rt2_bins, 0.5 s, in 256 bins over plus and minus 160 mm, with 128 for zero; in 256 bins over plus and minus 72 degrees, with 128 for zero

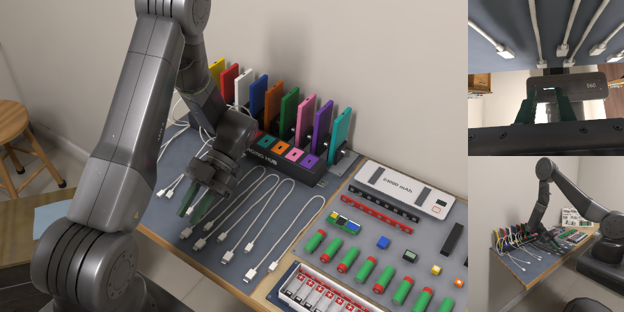R 338 66 58, -87 -2 -49, 3 -100 0, 27. Base. Camera -119 -424 836, 58 46 -67, 60 -80 -2

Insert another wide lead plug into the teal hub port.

0 127 129 125 128 128 128 193 128 128 128
